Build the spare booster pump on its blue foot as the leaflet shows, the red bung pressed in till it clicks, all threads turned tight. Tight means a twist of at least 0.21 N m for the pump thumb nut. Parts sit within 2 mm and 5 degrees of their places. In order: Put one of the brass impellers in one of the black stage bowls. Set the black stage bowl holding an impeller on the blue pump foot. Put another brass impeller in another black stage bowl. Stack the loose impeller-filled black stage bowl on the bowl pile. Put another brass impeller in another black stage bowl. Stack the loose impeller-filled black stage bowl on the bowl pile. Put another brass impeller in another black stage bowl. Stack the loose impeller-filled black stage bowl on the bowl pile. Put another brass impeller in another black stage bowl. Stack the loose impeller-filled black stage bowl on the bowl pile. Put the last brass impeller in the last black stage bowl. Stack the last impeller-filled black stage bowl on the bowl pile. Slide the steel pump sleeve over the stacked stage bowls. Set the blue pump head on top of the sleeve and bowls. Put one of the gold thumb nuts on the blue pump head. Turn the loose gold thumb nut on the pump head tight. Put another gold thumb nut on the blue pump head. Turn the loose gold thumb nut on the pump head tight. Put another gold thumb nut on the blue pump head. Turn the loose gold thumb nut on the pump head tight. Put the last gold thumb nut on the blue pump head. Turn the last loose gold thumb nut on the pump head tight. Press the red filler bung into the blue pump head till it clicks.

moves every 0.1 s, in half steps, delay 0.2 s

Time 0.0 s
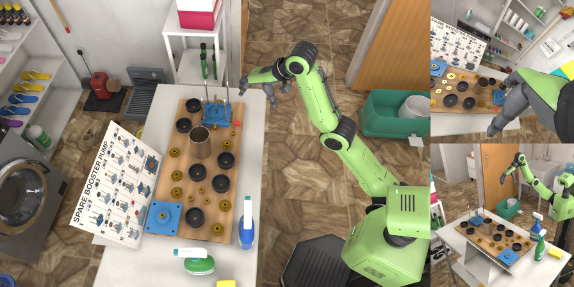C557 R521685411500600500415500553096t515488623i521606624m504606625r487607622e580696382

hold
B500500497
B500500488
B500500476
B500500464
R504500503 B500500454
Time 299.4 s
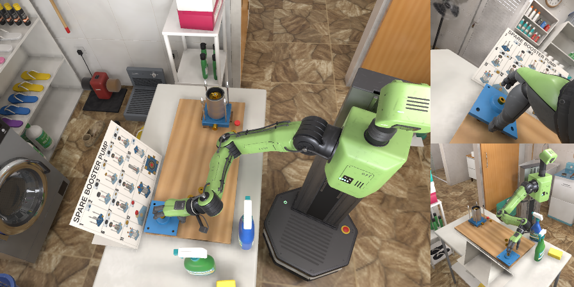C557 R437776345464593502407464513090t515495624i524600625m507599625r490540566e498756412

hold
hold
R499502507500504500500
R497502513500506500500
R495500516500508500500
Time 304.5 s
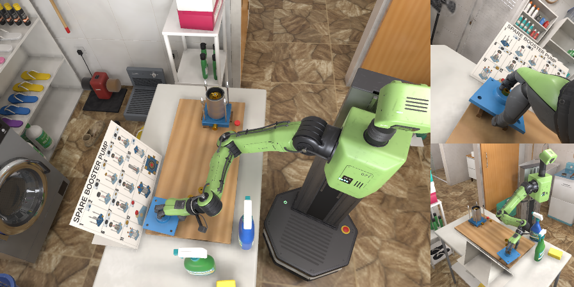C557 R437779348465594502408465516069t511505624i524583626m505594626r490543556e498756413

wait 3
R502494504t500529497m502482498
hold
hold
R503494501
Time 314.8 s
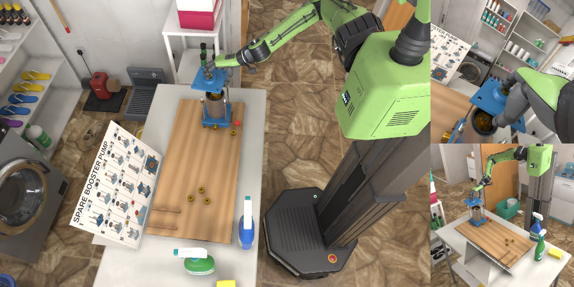C557 R486729478462593497409464520069t511505624i524583626m507594625r490543556e589668505

R519524493501486497500
R518522495501490497500
R512512496502494499500
R505504497500496500500
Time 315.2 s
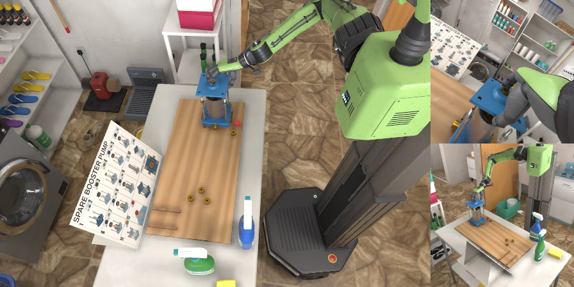C557 R489735477466594493406467510069t511505624i524583626m507594625r490543556e590667505

hold
Rt501529497i499493499m500482497
hold
hold
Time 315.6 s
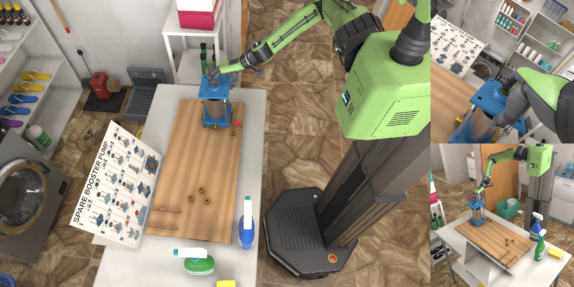C557 R491736476467594492406468508069t511505624i524583626m507594625r490543556e591667506

hold
R499502498500500504500
R498506496499500507500e512532489
R498508496498500505500e511532490
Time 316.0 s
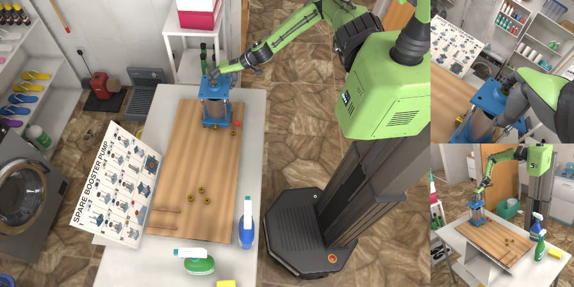C557 R491736476467594492406467508069t510505624i524584626m507594625r490543556e591667506

R498508496498498505500e507528492
R498508496e507526492
R499508498500500504500e506526490
R499508498t503528497e506526490
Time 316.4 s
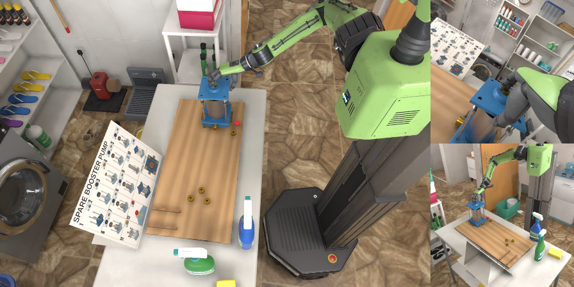C557 R490738476464593491407465508069t510505624i524583626m507594625r490543556e594673503

R501508497500500504500e505524493
R501508497e505524493
R499508498502500504500e505522493
R499508498502500504500e505524493
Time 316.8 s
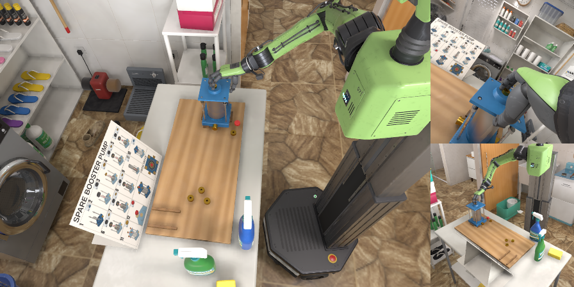C557 R490741476462592490407463508069t510505624i524584626m507594625r490543556e595677501

R499508498500500504500e504524491
R499508498e504522491
R499508498e504522494
R499508498502500504500e503522492
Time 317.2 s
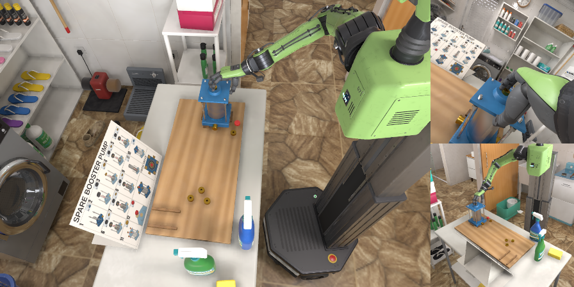C557 R490744476461592491408462508069t511505624i524583626m507594625r490543556e597682499

R499508498e504522491
R498508496e504520489
R498504496
R499500498499500503500
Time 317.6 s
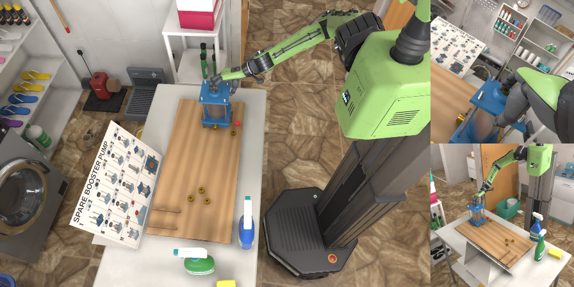C557 R491746476460591491408461508069t511505624i524583626m507594625r490543556e598684497

hold
hold
R499502498t502522498i499494500m500485498
Rt500508500i500498500m500494500
R497502499t500499500i500501500m500501500
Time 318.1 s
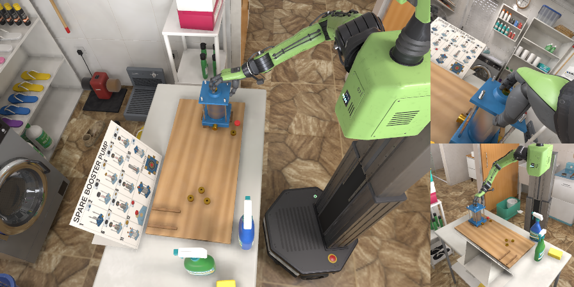C557 R491746476460591490409460508068t511506624i524584625m507595625r490543556e598685497

Rt500497500i500502500m500501500
Rt500497500i500503500m501503500
Rt500496500i500504500m501504500
Rt502488500i499517500m500510500r500498504
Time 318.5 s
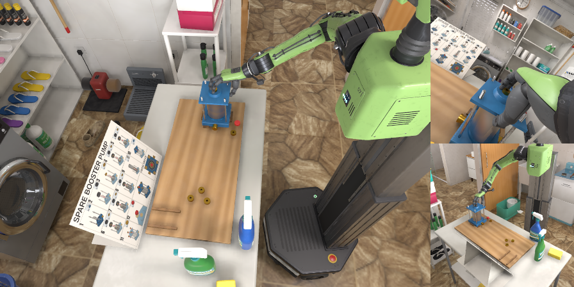C557 R490746476459591491409460508072t510504624i524585625m506597625r490543556e599686496

Rt503490500i499515500m499507500r500497506
Rt504493500i499509499m499502500r500497507
Rt503499500m500496500r500499506
Ri500499500r500500504
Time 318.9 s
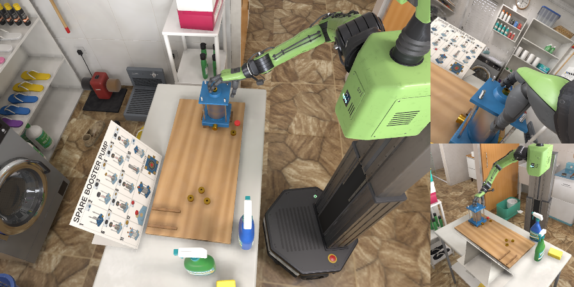C557 R490747476459591491409460508094t512494624i524601626m507605625r490541559e599686496

Rm500497500r500501503
hold
hold
hold
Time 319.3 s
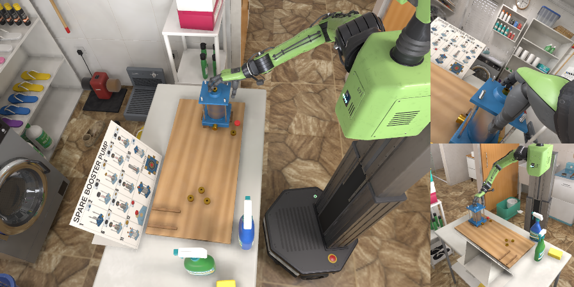C557 R490747476459591491409460508093t515493624i523601625m506601625r490540565e599686496

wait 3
R501488502500496500500
R501478502502488499500
R504478500500480500500
R509484500500476500500
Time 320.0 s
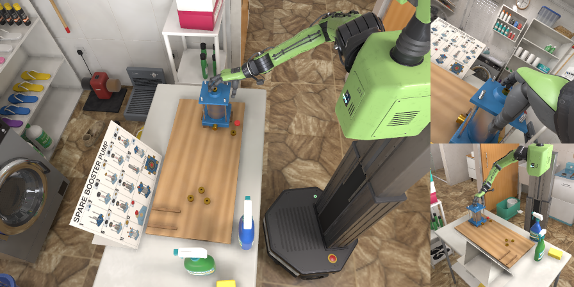C557 R490746476459591490409460507093t515493624i523601626m506601625r490541566e598685497

R513488500500472500500
R516490501500468500500
R516492501499470498500
R516492501499474498500
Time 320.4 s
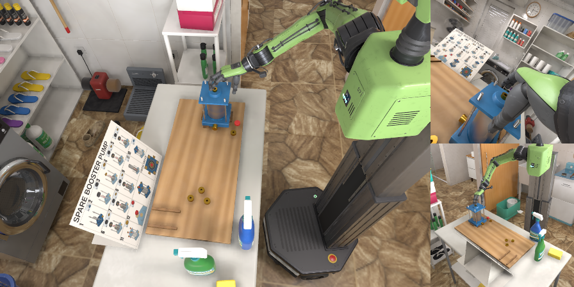C557 R492742476461591484409460491093t515493624i523601626m506601625r490541566e595674503

R513492500500478500500
R511494499500484500500
R506496499500492500500
R502498499500496500500
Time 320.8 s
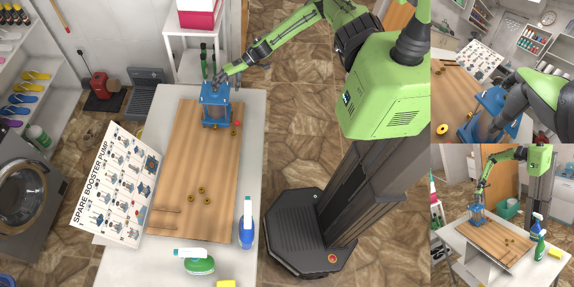C557 R496740476466591476413460471093t515493624i523601626m506601625r490541566e591665506

hold
R500500500
hold
hold
Rm500499500
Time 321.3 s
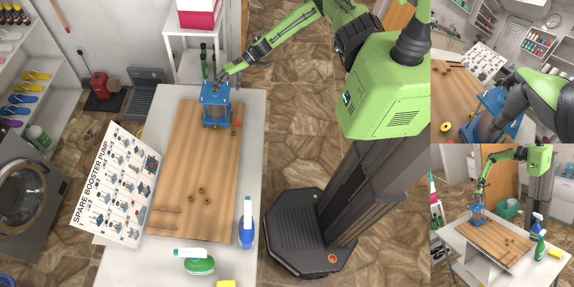C557 R496740476467591475414460469093t515493624i523601626m506601625r490541566e591665506

Rt500499500i498502500m499485499
Rt500497499i495503499m498458484
Rt501496499i493504498m500447461
Ri494503499m501461454
Rt500497499m502484465
hold
